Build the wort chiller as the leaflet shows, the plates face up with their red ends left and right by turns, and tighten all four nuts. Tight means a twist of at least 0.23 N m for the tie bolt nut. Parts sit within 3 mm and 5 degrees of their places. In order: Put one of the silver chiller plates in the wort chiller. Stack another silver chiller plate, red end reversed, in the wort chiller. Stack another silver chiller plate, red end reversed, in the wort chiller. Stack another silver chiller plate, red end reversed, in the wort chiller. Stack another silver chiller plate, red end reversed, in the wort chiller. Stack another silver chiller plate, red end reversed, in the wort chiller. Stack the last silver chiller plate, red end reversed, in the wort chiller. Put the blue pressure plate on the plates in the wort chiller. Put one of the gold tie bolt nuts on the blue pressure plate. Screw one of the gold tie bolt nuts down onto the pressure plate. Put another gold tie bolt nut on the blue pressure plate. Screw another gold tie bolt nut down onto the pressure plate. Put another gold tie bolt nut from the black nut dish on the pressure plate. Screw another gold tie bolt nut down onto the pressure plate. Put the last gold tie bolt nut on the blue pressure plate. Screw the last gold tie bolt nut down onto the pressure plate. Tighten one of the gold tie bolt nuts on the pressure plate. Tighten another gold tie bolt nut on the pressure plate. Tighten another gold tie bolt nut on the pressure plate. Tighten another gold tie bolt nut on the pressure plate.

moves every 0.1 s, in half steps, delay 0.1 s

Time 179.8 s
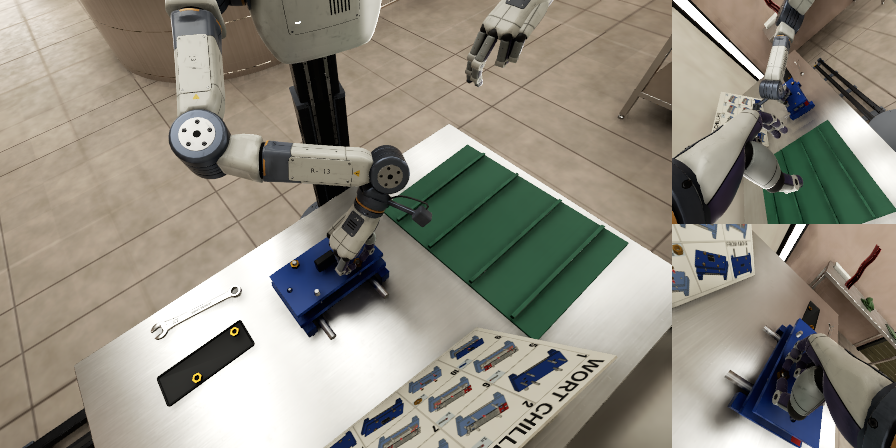C555 R492667336501600499417500444005t518532607i518560608m506544566r490540559l479540553e431603363 L560601400500600500578500563070t515495625i524411625m506411625r490460566l478460559e616565485

R500502500502536501500i501494497m500501498r500501498
Rt500504498l500501499
Rm500501499r499501499
Rr499501499
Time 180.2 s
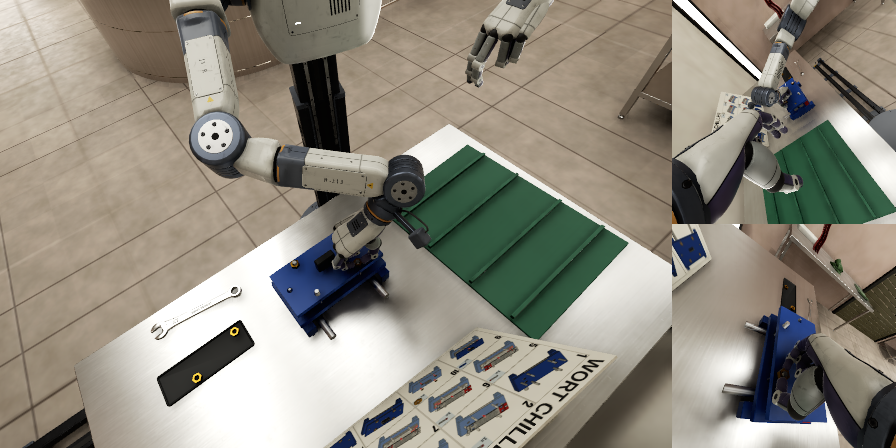C555 R493667336500600500406500466006t518532606i518560608m506545563r490542557l478541551e438606365 L560601400500600500578500563070t515495625i524411625m506411625r490460566l478460559e616565485

R499500497500498500500t500502499i500497499r500501500
R499500497500492500500t500501500i500499500r501500500
R499502497500470500500t500498500i500502500m500500501
R497502495500430500500t500496501i500504500r500499500e453476483
R497500495500398500500t500494500i500507499m500499503r500499502l500499501
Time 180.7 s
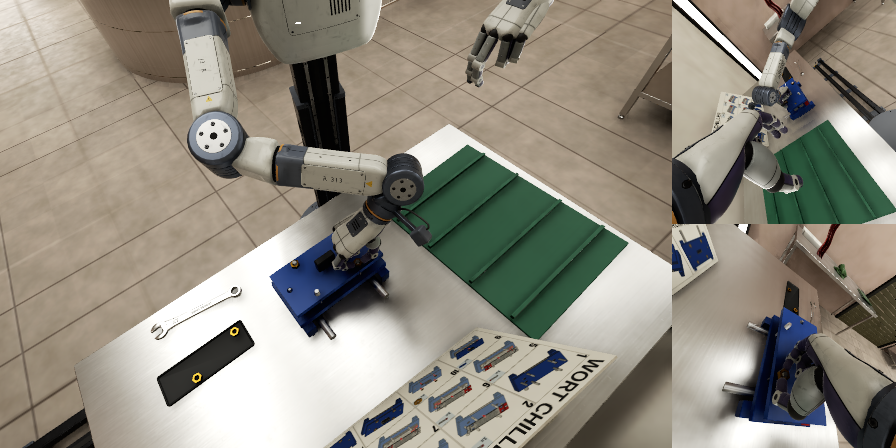C555 R493667336500600500409500458007t518531607i518561609m506545563r491542556l478542551e437605365 L560601400500600500578500563070t515495625i524411625m506411625r490460566l478460559e616565485

R498500499500384500500t499495500i499505499m500499505r500499504l501497503
R499500502500382500500t499496499m500500506l501498505e409456483
R500500500500380500500t500500499m500500506r499499506l500500504
R501498498500382500500t500502499m500499505l500500503e408448493
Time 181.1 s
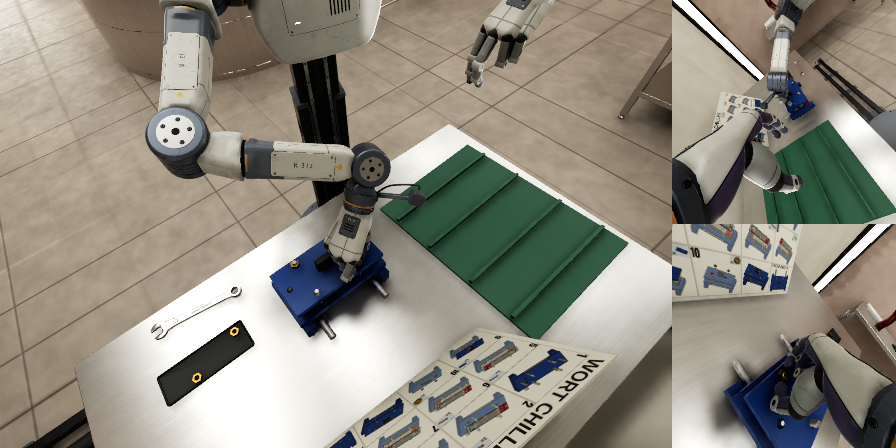C555 R492667335500600500463500407016t517525607i517567608m506544568r491541560l479539554e421598361 L560601400500600500578500563070t515495625i524411625m506411625r490460566l478460559e616565485

R503500499501380498500t500503500m500499504r500500504
R503498499501380498500r500500502l500500502
R502500501501382498500r500500502l500500502e443440500
R503498499501404498500
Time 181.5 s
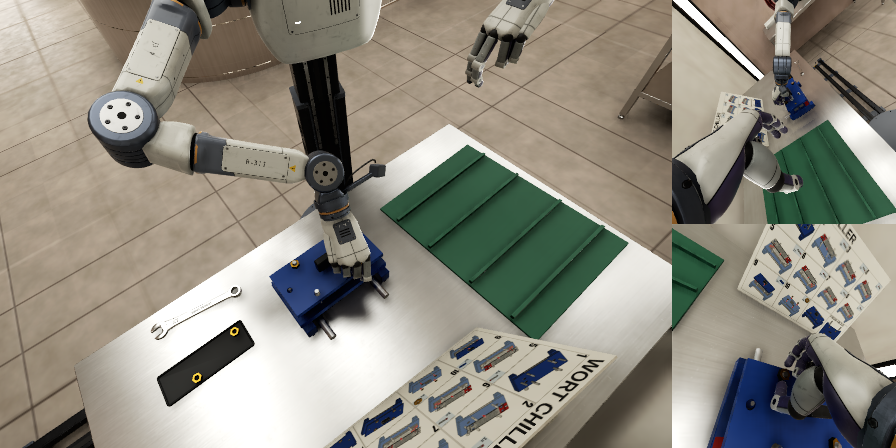C555 R492667335499600500544501410013t517527606i517567608m506543574r490540565l479539558e404588360 L560601400500600500578500563070t515495625i524411625m506411625r490460566l478460559e616564485

R501496496501446498500
hold
R502498501501498498500
hold
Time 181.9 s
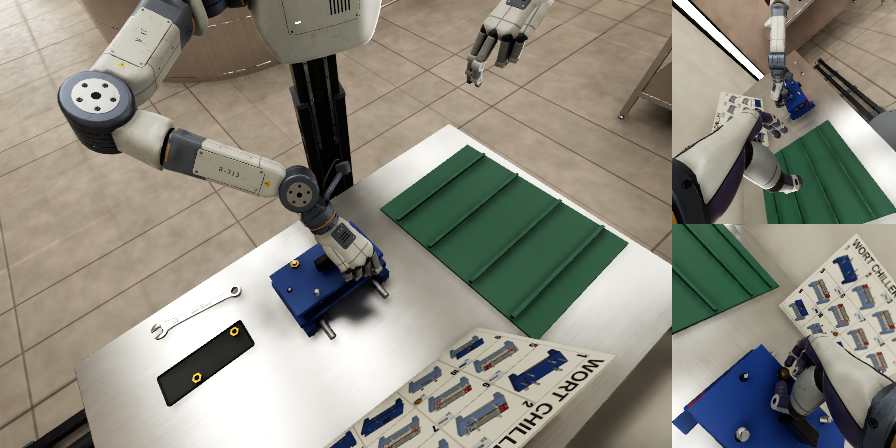C555 R492667335499600500578501438013t517528606i517567608m506543574r490540566l478539559e400580360 L560601400500600500578500563070t515495625i524411625m506411625r490460566l478460559e616564485

R500500500t500504500i500496500
Ri500495500
R501500498500504500500
R500500500500506500500t500502500i500495500
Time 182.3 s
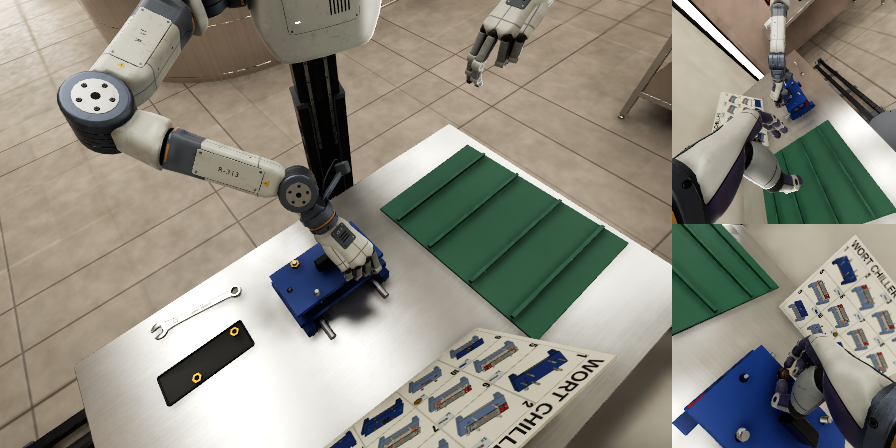C555 R492667335500600500578500438009t517530606i518564608m506543574r490540566l478539559e400580360 L560601400500600500578500563070t515495625i524411625m506411625r490460566l478460559e616564485

R500500500500514500500t500499500i500498500
R499500502500548500500t501501498i501497498m500500499r500500499
R499502502500588500500t501508495i501492495m500500497r500500497l501500498e524552504
R499500502500610500500t502513493i503487492
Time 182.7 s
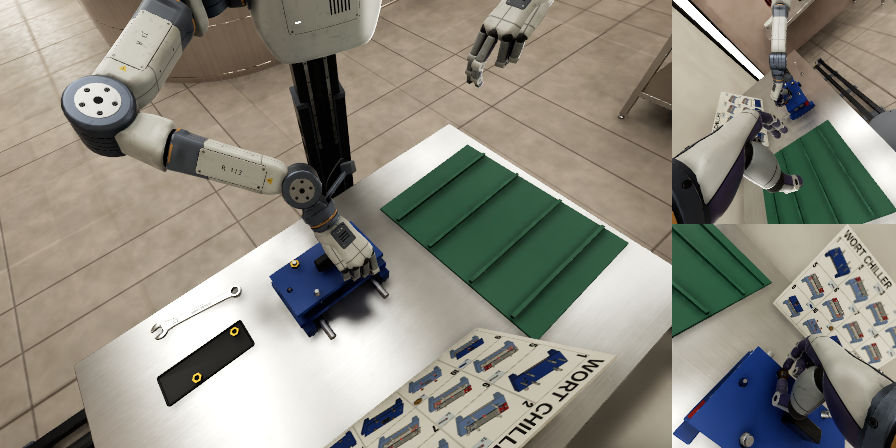C555 R492667335500600500568500426007t517531606i518561608m506543574r490540566l478539559e400584360 L560601400500600500578500563070t515495625i524411625m506411625r490460566l478460559e616564485

R499500502500616500500t501511495i502488493m500500497r500500497l501501497e575550497
R502500501500616500500t501513495i503486494m500500497r500500497
R502500501499618502500t500512495i502487494m500500497r500500497l500500498e596546504
R502500501499620502500t500511495i501488494m500500497r500500497l500500498
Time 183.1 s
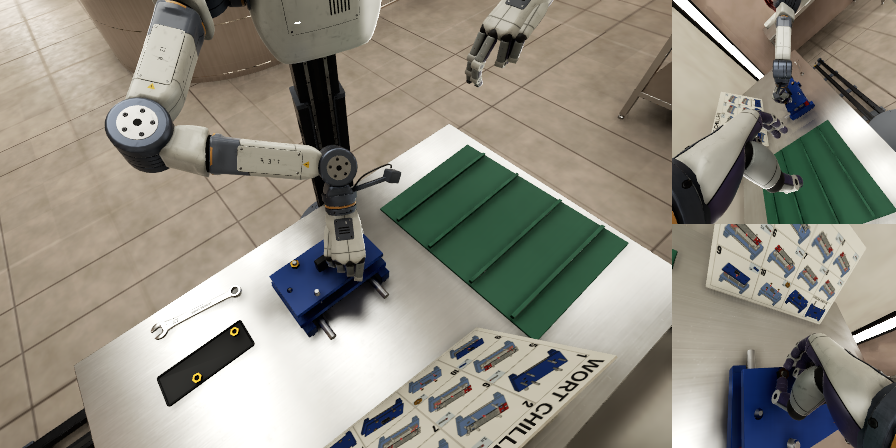C555 R492667336501600501496501400005t518532606i519560607m506543570r490540562l479540556e412594360 L560601400500600500578500563070t515495625i524411625m506411625r490460566l478460559e616565485

R503502499499618502500t501510495i499490494m500500497r500500497l500500498e596542516
R500502500499620502500t501509496i501492495m500500497r500501497l500501498
R500502500500614500500t501507496m500500497l500501498
R500502500502578501500i501494496m500501498r500501498l500501498e556520516
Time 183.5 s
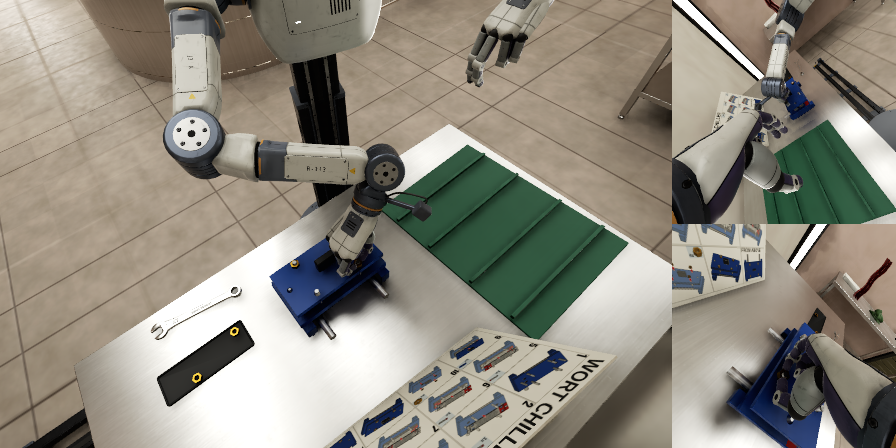C555 R492667336501600499424500435005t517532607i518560608m506543566r490540559l479540553e431603363 L560601400500600500578500563070t515495625i524411625m506411625r490460566l478460559e616564485

Rt501506497m500501498r500501499
Rt501505497i501494497m500501499
Rm500501499r499501499
R499502497500500500500r499501499
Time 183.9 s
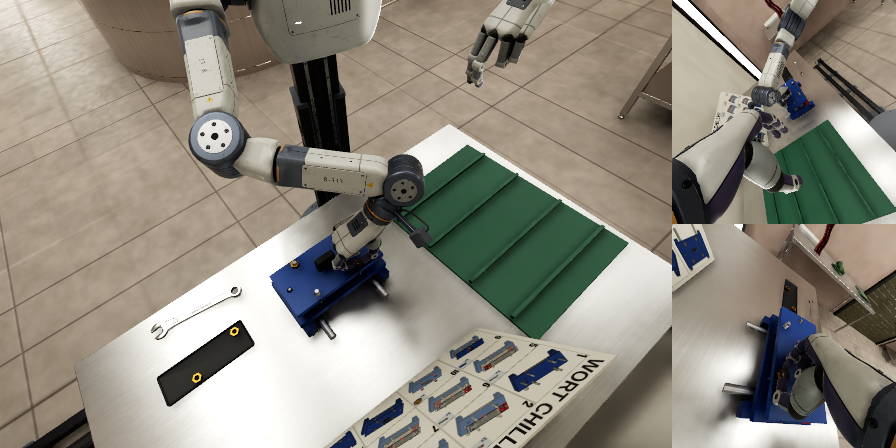C555 R493667336500600500406500465005t517532606i518560608m506544563r490541557l478541551e438606365 L560601400500600500578500563070t515495625i524411625m506411625r490460566l478460559e616565485

R499502497500498500500t500503498i501496498r500501500
R499502497500492500500t500501500i500499500m500499500r501500500
R499502497500470500500t500498500i500502500
R497502495500430500500t500496500i500504500r500499500
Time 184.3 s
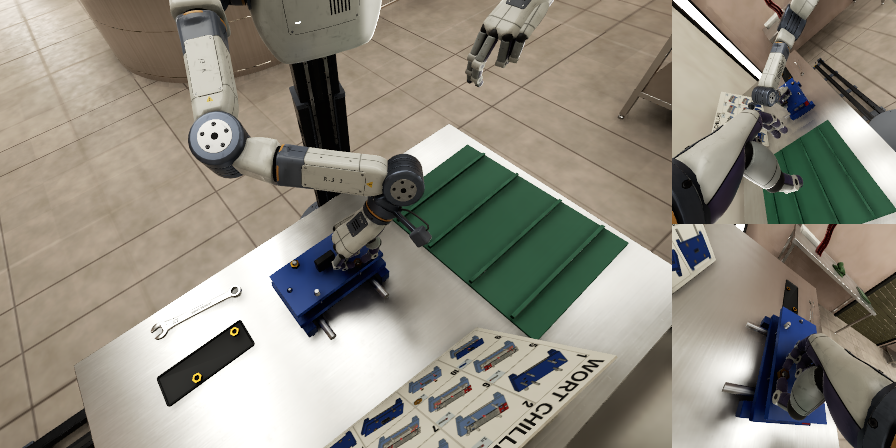C555 R493667336500600500407500463006t518532606i518560608m506545563r490542557l478541551e438606365 L560601400500600500578500563070t515495625i524411625m506411625r490460566l478460559e616565485

R497502497500398500500t499494501i499505499e425466478
R496500499500384500500i499504500
R498498499500380500500t499498500e409452481
R500498500500380500500t500500499
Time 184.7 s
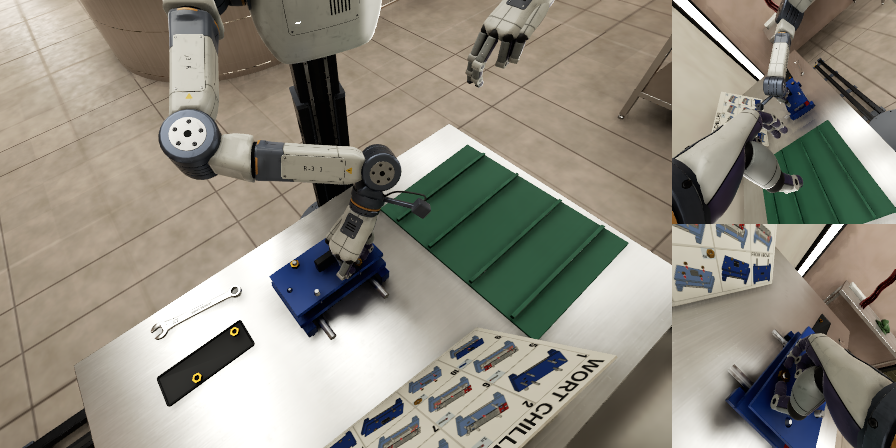C555 R492667335500600500446500416014t517526607i517566607m506544563r490541557l478541551e425600362 L560601400500600500578500563070t515495625i524411625m506411625r490460566l478460559e616564485

R503500499500382500500t500501499m500499505r500499502l500499504e407452495
R503500499501382498500m500500507r500499506l500499503
R503498499501382498500m500501507r500499505l501498506e423448503
R502500501501382498500m500500506
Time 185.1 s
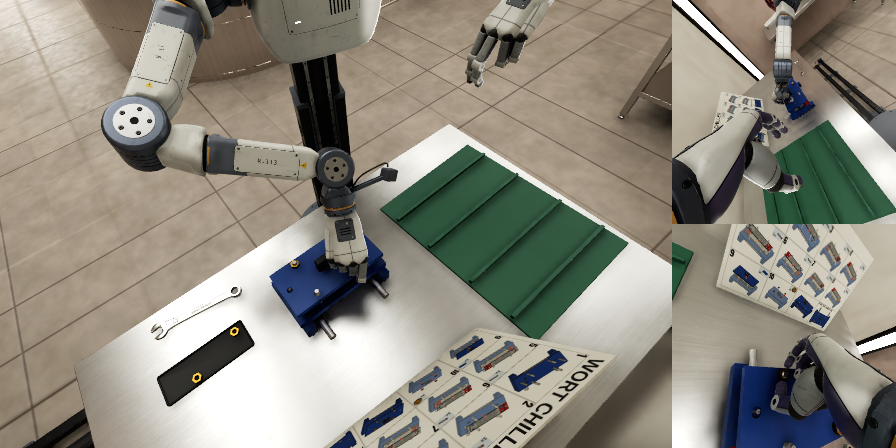C555 R492667335499600500526500403013t517527606i517566608m506543567r490540559l478541554e407591360 L560601400500600500578500563070t515495625i524411625m506411625r490460566l478460559e616564485

R503498499501402498500m500500504r500500502l501499504
R501496496501446498500m500500503r500500502l500500502
R503496499501482498500r500500502
Rm500500501r500500502
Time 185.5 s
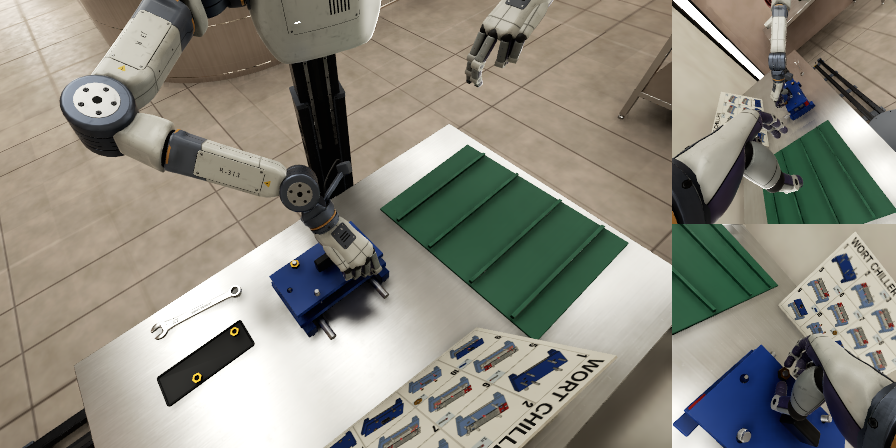C555 R492667335499600500578501438014t517527606i517566608m506544573r490540563l479539559e400581360 L560601400500600500578500563070t515495625i524411625m506411625r490460566l478460559e616564485

R500500500
Rt501505500i501495500
Rr500501501
R500500500500502500500i500495500
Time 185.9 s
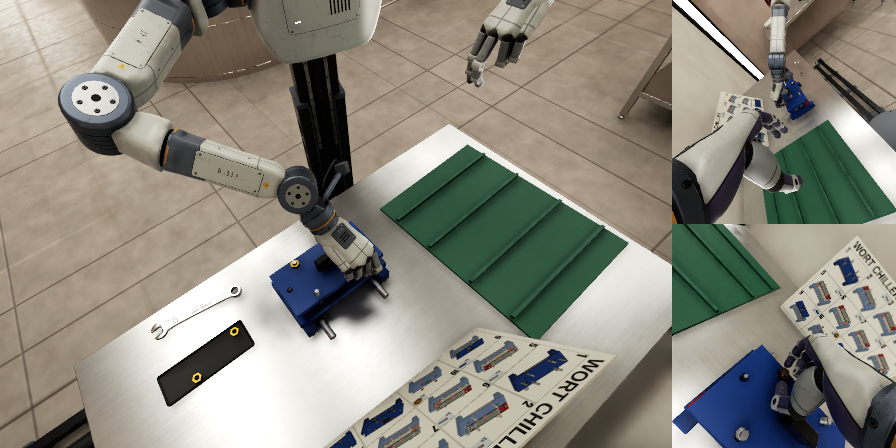C555 R492667335500600500579500439012t517528606i517565608m506544574r491540565l479539559e400581360 L560601400500600500578500563070t515495625i524411625m506411625r490460566l478460559e616564485

R500500500500506500500t500502500i500496500
R500500500500514500500i500499500e502506501
R499500502500550500500t500503498i501494497m500500499r499500499
R499502502500588500500t501509495i502489493m500500497r499500497l500500498e527550502
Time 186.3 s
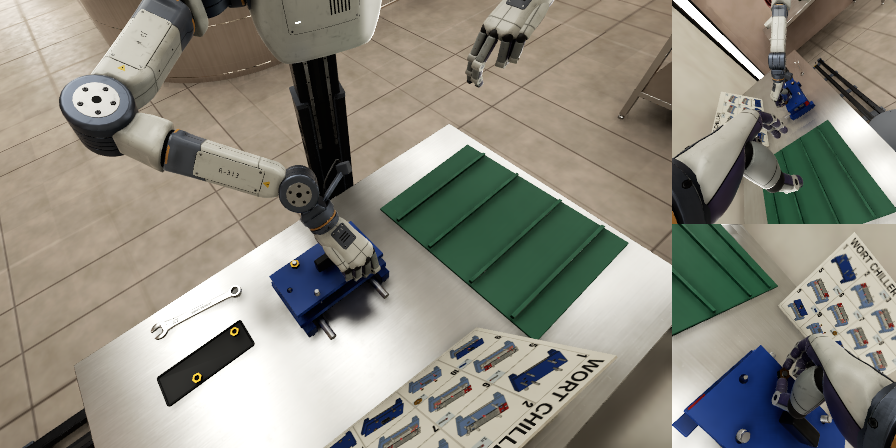C555 R492667335500600500576500435006t518532606i518561608m506544574r491541566l479539559e400582360 L560601400500600500578500563070t515495625i524411625m506411625r490460566l478460559e616564485

R499502502500610500500t502512493i503486491l501500497
R499500502498618499500t501510495i502488493m500500497r500500497e570550498
R501500503498620499500i503487494m500500497r500500497l501501498
R502500501500620500500t501510496m500500497l501500498e596546504
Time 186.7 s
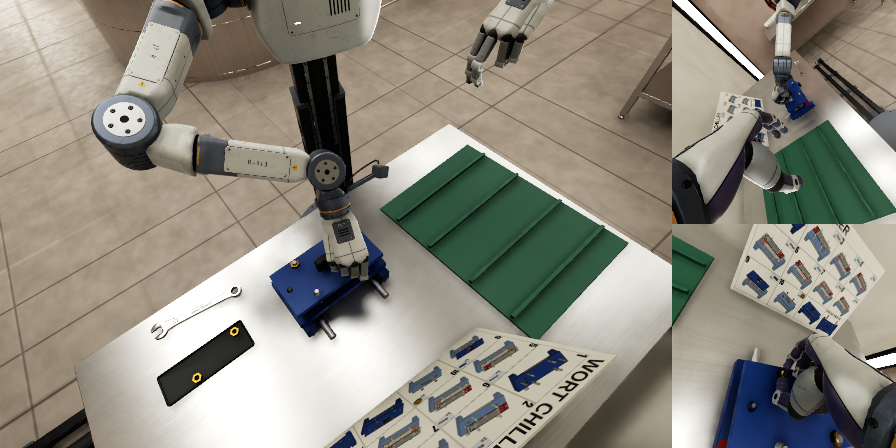C555 R492667336500600501518501402005t518533605i518560608m507544571r490540563l479539557e408592360 L560601400500600500578500563070t515495625i524411625m506411625r490460566l478460559e616565485

R502500501500618500500t501509496i502489495m500500497r500500497l500500498
R504502499501616503500t500508496i499490495m500500497l500500498e596540514
R504502499501618503500t501506497i499492496m500500497r500501497l500500498
R503502499501614503500t501505497i500493496m500500497r500501497l500501498
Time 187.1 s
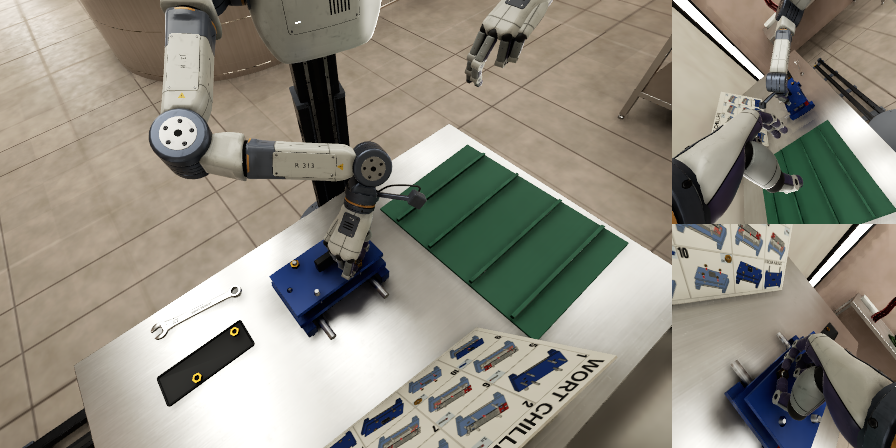C555 R492667336501600500439501421005t517532606i519560609m507544567r490540560l479540554e426602362 L560601400500600500578500563070t515495625i524411625m506411625r490460566l478460559e616564485

R500502500502576501500t502504497i501494496m500500497l500501498
R500502500500532500500t502503498i501495497m500501498r500501498
R499502497500508500500t501503498l500501499
R499502497r500502499
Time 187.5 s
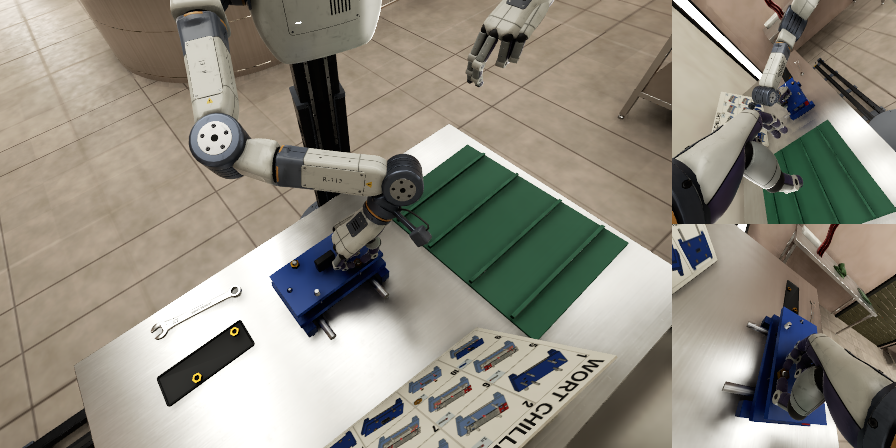C555 R493667336500600500407500463005t518532606i518560608m507544563r490541557l478541552e437607366 L560601400500600500578500563070t515495625i524411625m506411625r490460566l478460559e616565485

hold
R499502497500496500500t500502499i500497498r500501500
R499502497500492500500t500501500i500499500r500499500
R499502497500470500500t500498500i500502500e482486490
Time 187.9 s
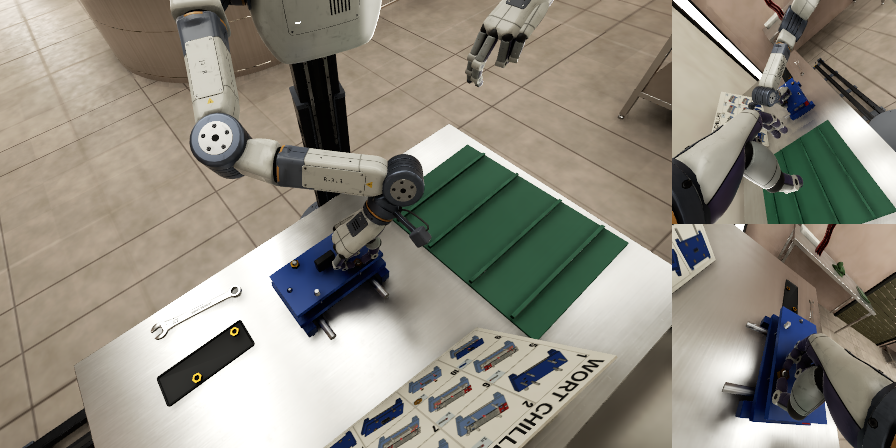C555 R493667336500600500407500463006t518532606i518560608m507545563r490543556l478542551e438607366 L560601400500600500578500563070t515495625i524411625m506411625r490460566l478460559e616565485

R497500495500430500500t500496500i500504500r500499500
R497500495500400500500t499494500i499507500m500499502r500499502l500499501
R499500497500388500500t499494500i499505499m500499506r500499504l500500503e416460479
R498500499500384500500l500499503
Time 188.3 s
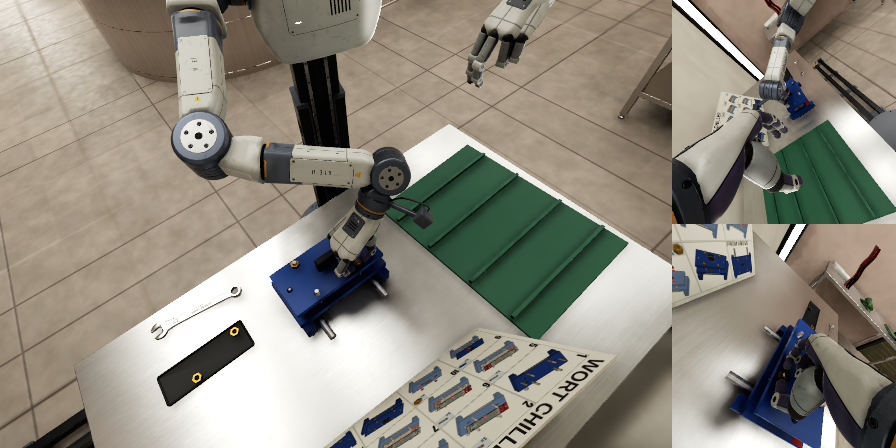C555 R492667335500600500430500429012t518528606i518565608m507545563r490541557l478541551e429603363 L560602400500600500578500563070t515495625i524411625m506411625r490460566l478460559e616565485

R500500500500382500500t500501500m500500506r500499506l501498506e408452487
R502500501500382500500i500499500m500500506
R503498499500384500500r500500504l501499504e414452499
R501498498501384498500r500500502
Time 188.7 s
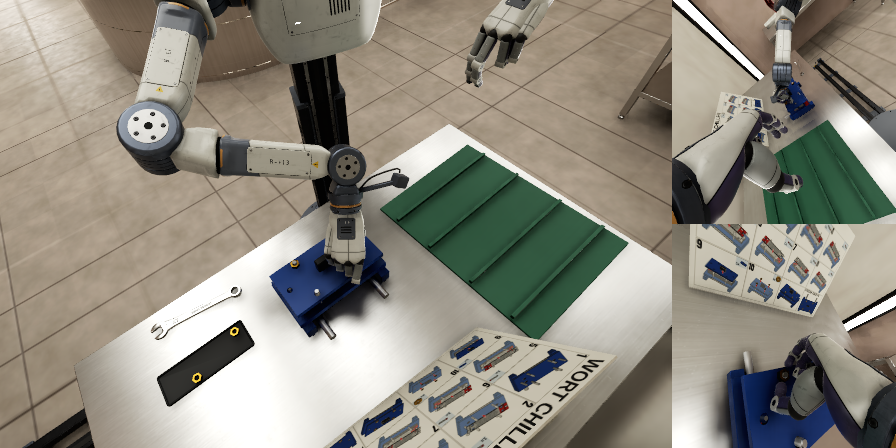C555 R492667335499600500504500400015t517526606i517567608m507544571r490540563l479539557e412594360 L560601400500600500578500563070t515495625i524411625m506411625r490460566l478460559e616565485

R500500500503384499500r500500502e443442500
R502500501501406498500
R503496497499448496500
R503498499501484498500
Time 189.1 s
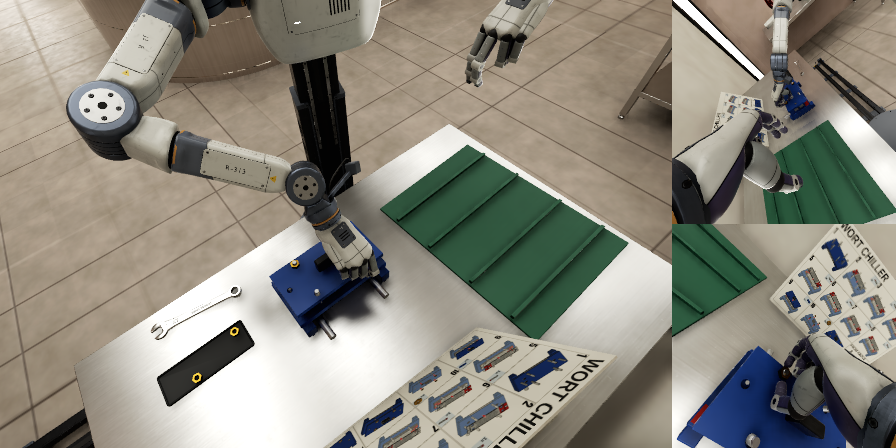C555 R492667335499600500573501431013t517527606i517566608m507544574r490540566l479539559e400583360 L559601400500600500578500563070t515495625i524411625m506411625r490460566l478460559e616564485

hold
hold
Rt500505500i500495500
R501500498501502498500
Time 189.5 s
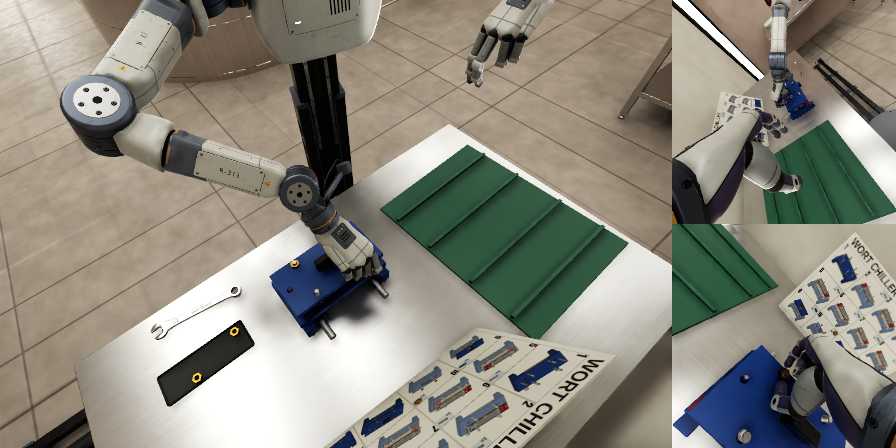C555 R493667335500600500577500437013t517527606i517566608m507544574r490540566l479539559e400582360 L560601400500600500578500563070t515495625i524411625m506411625r490460566l478460559e616564485

R501500498501506498500i500495500
R500500500500516500500t500502500i500496500
R499500502499552502500t500500499i500497499e510530503
R499500502500590500500t501508496i502491495m500500498r500500498l500501498
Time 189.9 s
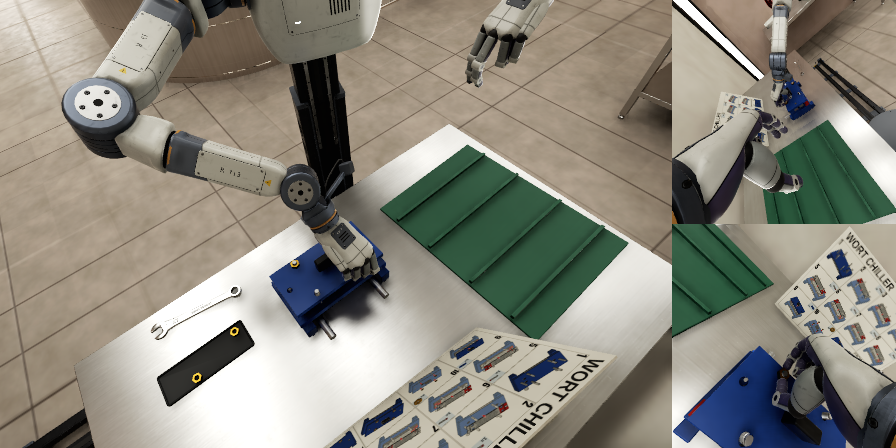C555 R492667335500600500571500430006t517531607i518561608m507544574r490540566l479539559e399583361 L560601400500600500578500563070t515495625i524411625m506411625r490460566l478460559e616564485

R499500502500610500500t502514492i503486491m500500497r500500497e555552499
R499500502500614500500t502512494i503487492m500500497l501500497
R501500503500616500500t501513494i503486493m500500497r500500497l501500498e589544499
R502500501500616500500t501512495i502487494m500500497r500500497l501500498
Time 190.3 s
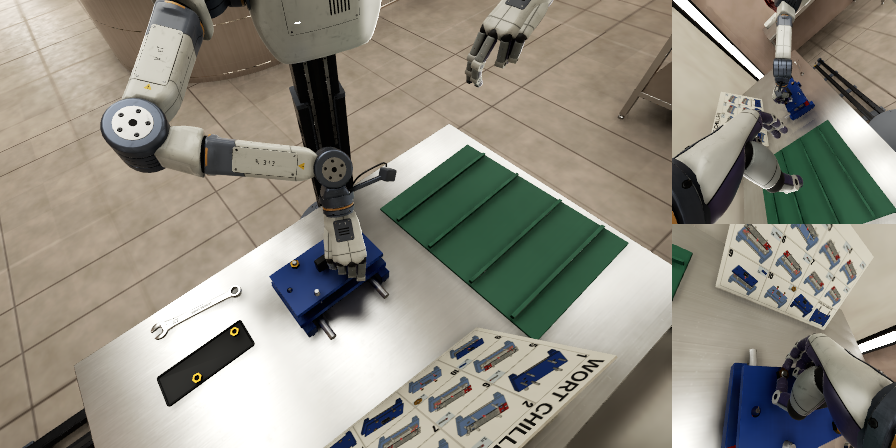C555 R492667336501600501504501400005t518532606i520560608m507544571r491540563l479539556e408593361 L559601400500600500578500563070t515495625i524411625m506411625r490460566l478460559e616564485

R504500501499614502500t500510495i499489494m500500497r500500497l500500498
R504502501499616502500t501509496i498491495m500500497r500500497l500500498e596542514
R502502501501616503500t501507496i500492495m500500497l500500498
R500502500502608501500t501506497i501493496m500500497r499501497l500501498
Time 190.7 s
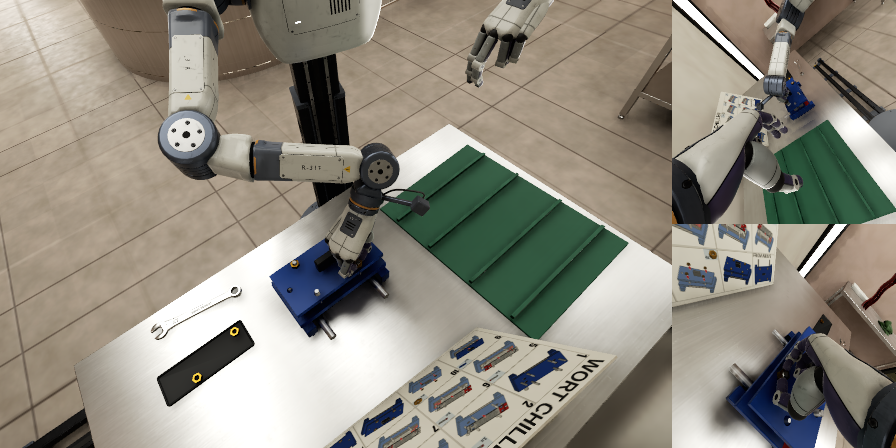C555 R492667336501600499431500428005t517532607i518560608m507544567r491540560l479540554e427602362 L560602400500600500578500563070t515495625i524411625m506411625r490460566l478460559e616564485

R500502500502570501500t501505497i501494497m500500497l500501498
Rt501504497i501495497m500501498
Rt501504498r500501499l500501499
Rm500501499
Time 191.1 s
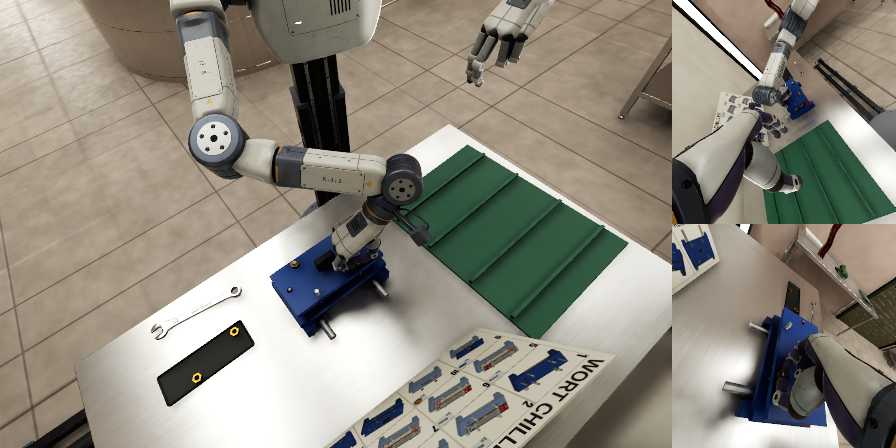C555 R492667336500600500408500461005t517532607i518560608m507544563r490541557l479541552e437607366 L560601400500600500578500563070t515495625i524411625m506411625r490460566l478460559e616565485

Rr500502499
R499502497500498500500t500502499i500497499r500501500
R499502497500492500500t499500500i500499500m500500501r500499500
R499502497500466500500t500498500i500502500e478486491
R499502496500426500500t500495501i499505500
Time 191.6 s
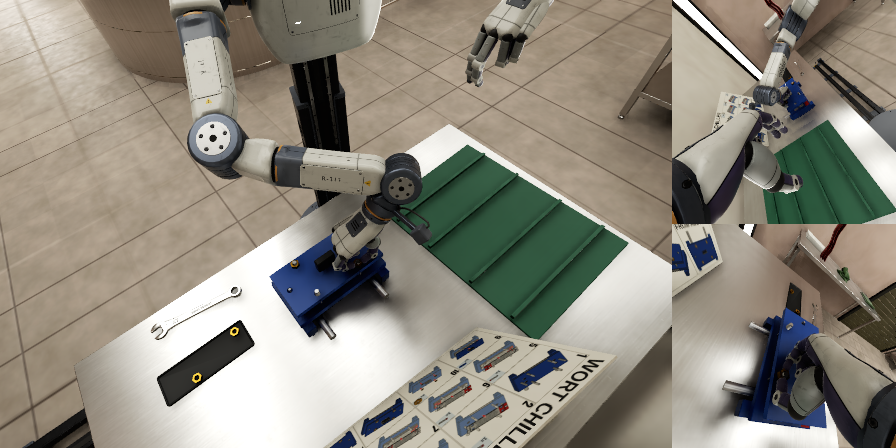C555 R493667336500600500410500457006t517532607i518560608m507545563r490541557l478541551e437607366 L560601400500600500578500563070t515495625i524411625m506411625r490460566l478460559e616565485

R499500497500398500500t500494501i499507499m500499503r500499502l500499502
R498500499500386500500t500495501m500499505r500499504l501498503e413458478
R498498499500384500500t500500499i500502500m500500506l500498505
R500498500500382500500m500500506r500500506l500500504e407452489
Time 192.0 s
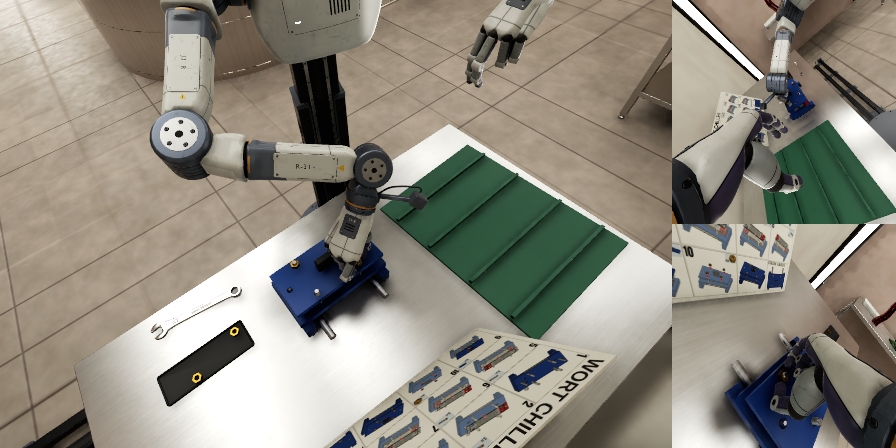C555 R492667335500600500459500409016t517525608i517567608m507544567r490540560l479540554e424601362 L560601400500600500578500563070t515495625i524411625m506411625r490460566l478460559e616564485

R501500498501384498500m500499505l500500502
R501500498501384498500l500500502e411450501
R501500498501384498500m500500502r500500502
R502500501501382498500l500500502e450438499
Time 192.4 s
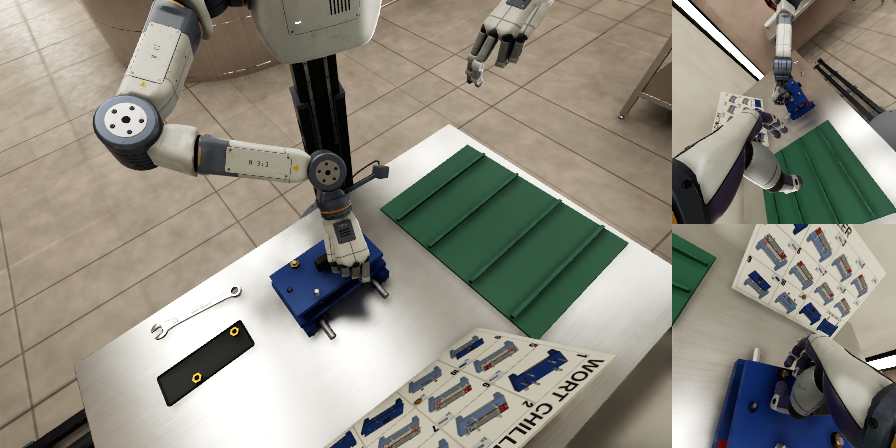C555 R492667335499600500539501408013t517527607i517567608m507543573r490540565l478539557e406592361 L560601400500600500578500563070t515495625i524411625m506411625r490460566l478460559e616564485

R503498499501408498500
R503496497499452497500l501500501
R503498497501486498500
hold
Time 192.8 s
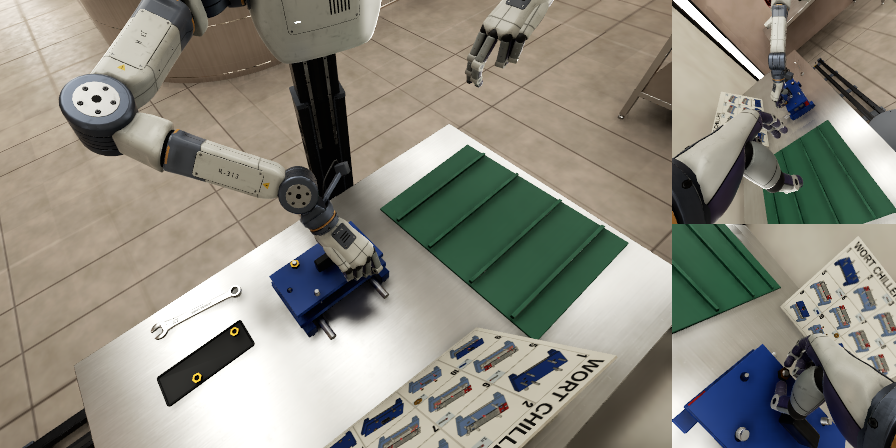C555 R493667335499600500580500440013t517527606i517567608m507544574r490540566l479539559e400582360 L560601400500600500578500563070t515495625i524411625m506411625r490460566l478460559e616564485

R499498497
hold
Rt500505500i500495500
R502500501500502500500
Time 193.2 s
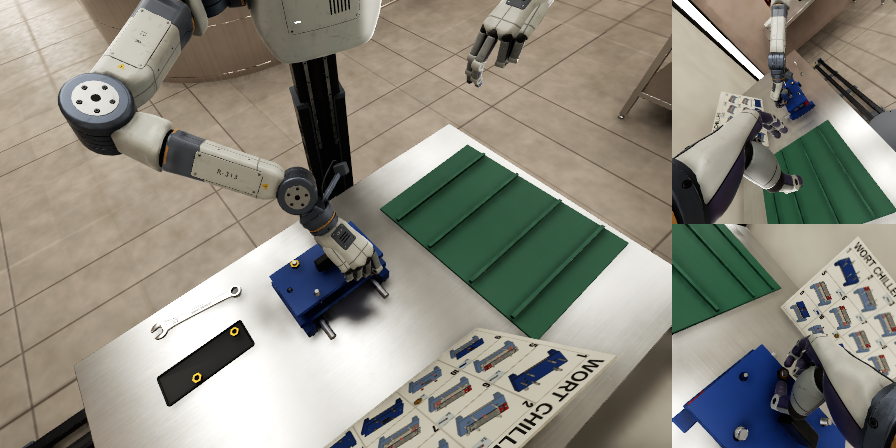C555 R492667335500600500580500440013t517527606i517567608m507544574r490540566l479539559e400581360 L560601400500600500578500563070t515495625i524411625m506411625r490460566l478460559e616564485

R502500501500504500500i501495500
R500500500500506500500i500496500
R500500500500516500500t500499499i500498499
R499502502500552500500t501506496i502492495m500500498r500501498l500500499
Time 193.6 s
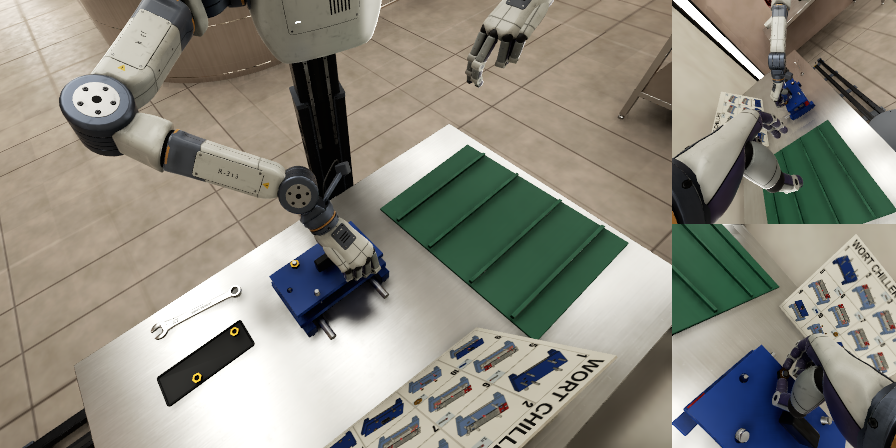C555 R492667335500600500578500437006t517531607i518561609m507544574r490540566l479539559e400582360 L560601400500600500578500563070t515495625i524411625m506411625r490460566l478460559e616564485

R499502502500590500500t502513493i503487492m500500497r500500497l500500497e526554504
R497500501500612500500m500500497
R501500503500616500500t501513494i502486493m500500497r500500497l501500498e572552498
R503500503500616500500t500512495i501487494m500500497r500500497l501501498e589546499
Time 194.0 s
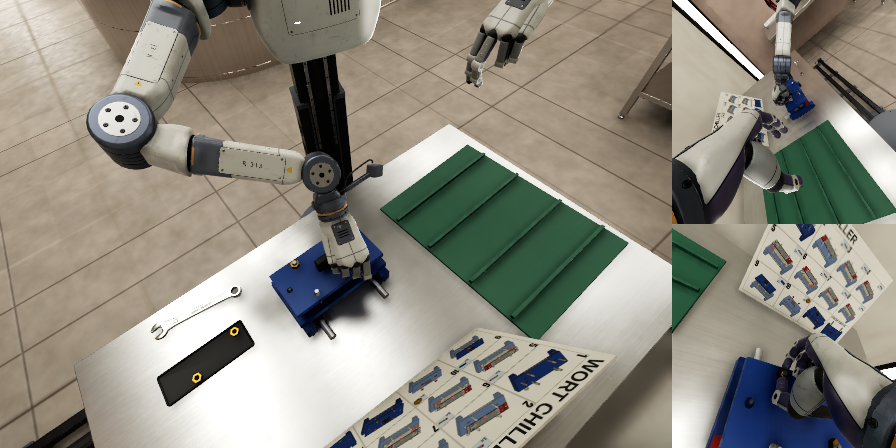C555 R492667335500600501526501404005t518532606i520560608m507544571r490540563l479539556e404591361 L559601400500600500578500563070t515495625i524411625m506411625r490460566l478460559e616564485

R504500501499616502500t500511495i500488494m500500497r500500497l501501498
R504502501499618502500t501509495i501490494m500500497r500500497l500500498e600544509
R502502501499616502500t501508496i502491495m500500497r500500497l500500498
R502502501500616500500t501506497i501492496m500500497l500500498
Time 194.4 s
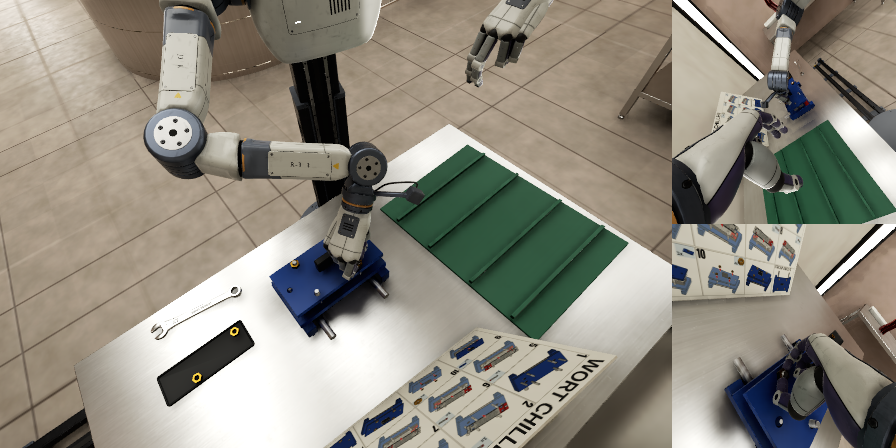C555 R492667336501600500448500415005t517532606i518560608m507544567r491540559l479540554e422600362 L560601400500600500578500563070t515495625i524411625m506411625r490460566l478460559e616564485

R503502499502608501500t501505497i501493496m500500497r499501498l500501498e581532522
R501502498501570503500i501494496m500501498
R501502498499530502500t501504498i501494497m500501498r500501499l500501499
Ri501494497r500502499
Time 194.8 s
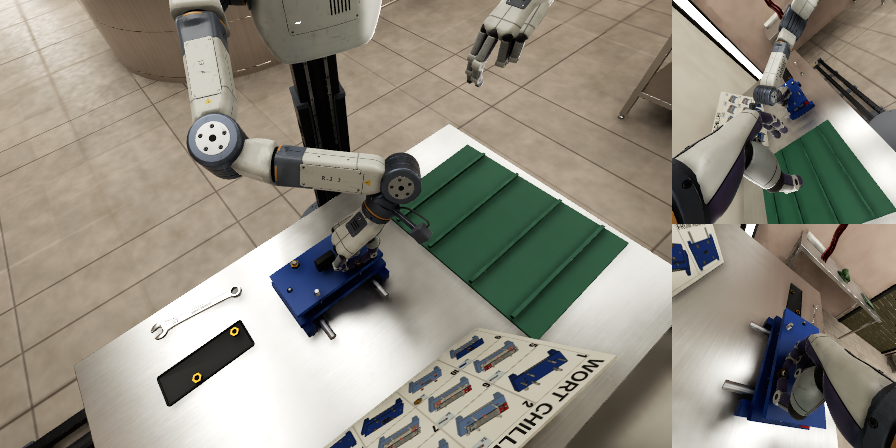C555 R492667336500600500408500460005t517532606i518560608m507544563r490541557l479541552e437607365 L560601400500600500578500563070t515495625i524411625m506411625r490460566l478460559e616565485

hold
hold
R499502497502494501500t500502499i500497498
R499500496502482501500t499500500i500499500r500499500
